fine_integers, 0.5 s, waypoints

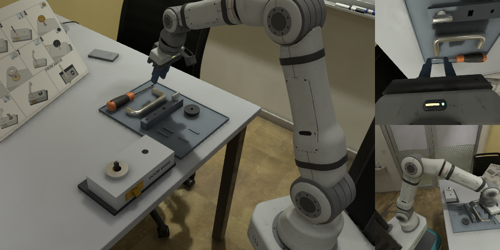R 299 -552 79, 18 -26 -95, 83 55 0, 30. Base. Camera 567 418 691, -28 -73 -62, -95 32 5
29877,-55160,7854,13490,25095,-2164,3027,0,0,0

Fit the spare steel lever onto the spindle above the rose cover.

29518,-54909,3552,12604,23432,-3431,3027,10,0,-1
